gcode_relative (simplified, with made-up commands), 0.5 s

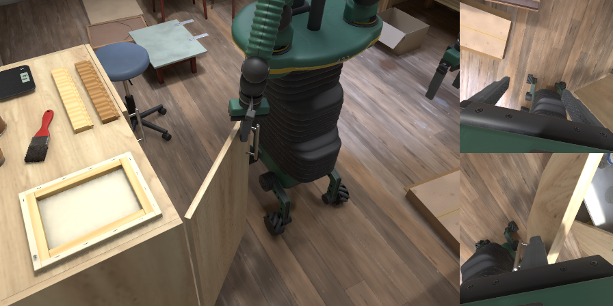R 295 -436 848, -8 -7 -99, -29 -95 9, 0. L 485 181 944, 0 0 -100, 0 -100 0, 110. Base. Camera 992 -840 1653, -60 31 -74, 46 89 -1

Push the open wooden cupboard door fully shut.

T1 G91 G1 X-77.2 Y-89.3 Z-0.7 A-6.6 B-1.9 C-12.5 S0.0
